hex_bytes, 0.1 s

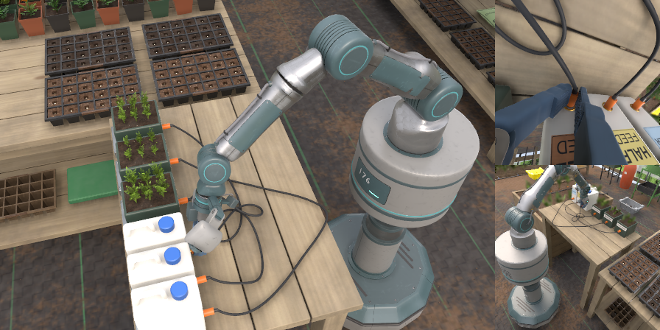R -118 1064 632, -17 92 -35, 27 -29 -92, 12. Base. Camera 1973, 0 76 65, 100 0 0

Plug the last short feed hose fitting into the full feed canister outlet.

7DD7F9805800800800FFF800800800
